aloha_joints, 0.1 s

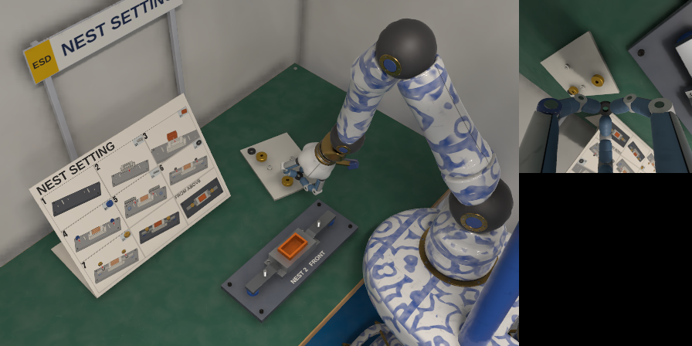R joints -17 30 -17 139 -22 -18 -80, 482 8 95, 49 1 -87, -26 96 -14, 17, tips 0 -17 132, 14 8 132, -14 8 132. Torso joints 584. Base. Camera -119 784 1214, 46 -48 -75, -73 -68 0
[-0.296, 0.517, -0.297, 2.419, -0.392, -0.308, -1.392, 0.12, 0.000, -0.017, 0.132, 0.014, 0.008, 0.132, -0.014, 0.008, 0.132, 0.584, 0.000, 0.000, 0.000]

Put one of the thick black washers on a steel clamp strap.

[-0.274, 0.472, -0.217, 2.458, -0.375, -0.226, -1.302, 0.01, 0.000, -0.014, 0.131, 0.010, 0.006, 0.130, -0.011, 0.007, 0.130, 0.584, 0.000, 0.000, 0.000]
